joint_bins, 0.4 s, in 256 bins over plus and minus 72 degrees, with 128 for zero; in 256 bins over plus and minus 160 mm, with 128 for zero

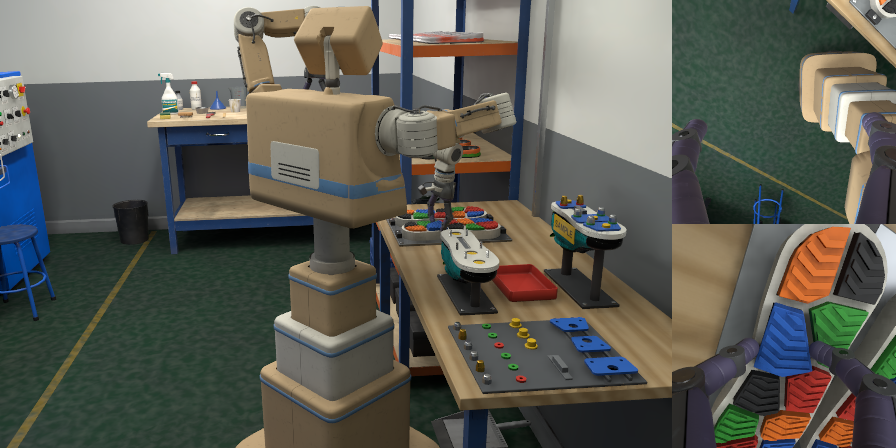R joints 97 8 -110 93 -61 2 103, 393 -61 53, 6 17 -98, 31 93 18, 41, tips 0 -29 146, 0 29 146. L joints -3 146 30 108 -83 59 -138, 286 373 385, 0 0 -100, 0 -100 0, 126, tips 0 75 146, 0 -74 147. Torso joints 486. Base. Camera -1117 -1239 649, 65 70 -30, 73 -68 -2

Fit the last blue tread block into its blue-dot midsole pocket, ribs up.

129 127 128 127 127 129 128 94 128 128 128 128 129 128 128 128 128 128 128 128 128 255 128 128 128 128 128 128 128 128 128 128
